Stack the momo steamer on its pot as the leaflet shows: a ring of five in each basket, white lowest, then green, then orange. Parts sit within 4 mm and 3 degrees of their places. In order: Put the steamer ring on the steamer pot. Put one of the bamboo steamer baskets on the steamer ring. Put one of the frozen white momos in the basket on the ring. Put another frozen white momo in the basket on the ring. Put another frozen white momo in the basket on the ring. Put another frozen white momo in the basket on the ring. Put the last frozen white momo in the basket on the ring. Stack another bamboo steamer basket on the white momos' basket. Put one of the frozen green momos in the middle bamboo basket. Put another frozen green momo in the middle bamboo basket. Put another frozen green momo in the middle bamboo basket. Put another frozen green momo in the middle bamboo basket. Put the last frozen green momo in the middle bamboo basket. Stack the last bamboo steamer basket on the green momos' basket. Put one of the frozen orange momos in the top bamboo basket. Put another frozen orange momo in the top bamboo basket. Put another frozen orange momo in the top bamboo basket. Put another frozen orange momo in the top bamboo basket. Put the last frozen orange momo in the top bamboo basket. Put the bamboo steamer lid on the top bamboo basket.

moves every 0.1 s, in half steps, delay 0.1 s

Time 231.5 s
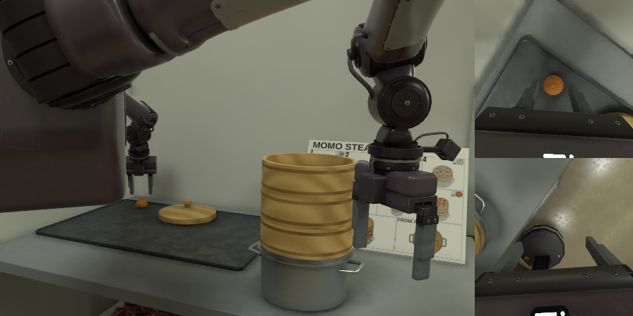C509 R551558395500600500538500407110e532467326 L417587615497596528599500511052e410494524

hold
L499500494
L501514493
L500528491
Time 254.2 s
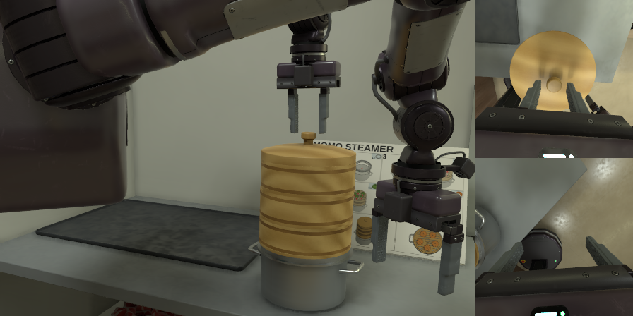C509 R561565400499600501545501411110e534470335 L532516459504600500591497459044e457436487

L449478558e457488522
L438488572499500503500e445492533
L434494577500500504500
L436496573
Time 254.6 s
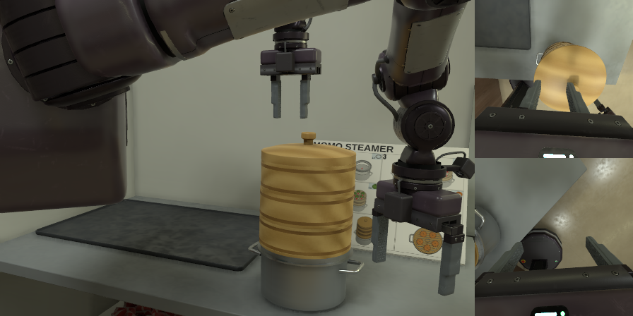C509 R561565400499600501545501411110e534470335 L521512472502600500591498459044e445434494

L450496555
L465496536501500502500
L482498518
hold
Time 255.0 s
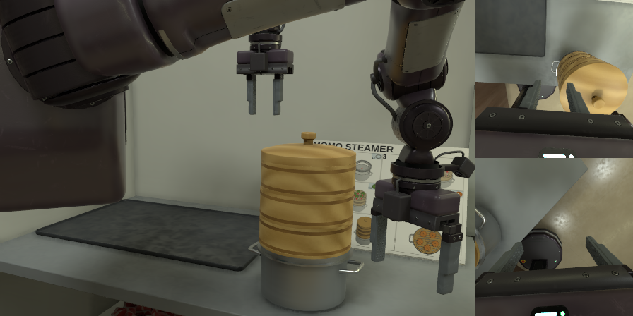C509 R561565400499600501545501411110e534470335 L511511483501600500591499459044e437435499

hold
hold
hold
hold
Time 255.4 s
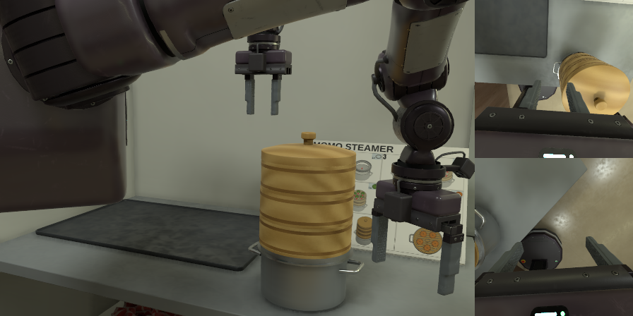C509 R561565400499600501545501411110e534470335 L512512483500600500591500459044e437435499

hold
hold
hold
hold
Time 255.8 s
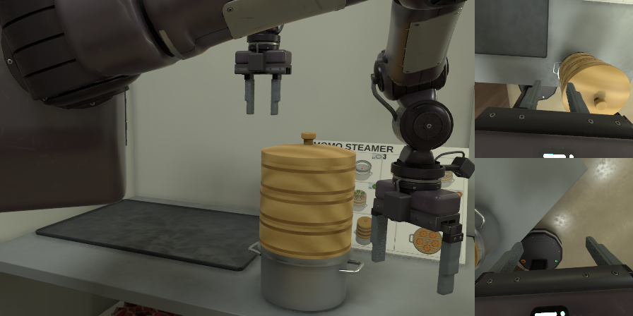C509 R561565400499600501545501411110e534470335 L512512483500600500591500459044e437435499

hold
hold
hold
hold
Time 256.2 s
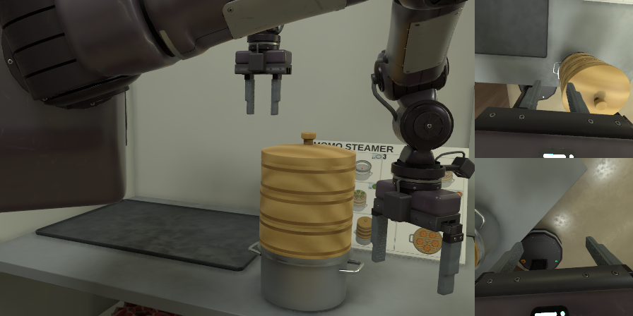C509 R561565400499600501545501411110e534470335 L512512483500600500591500459044e437435499

done
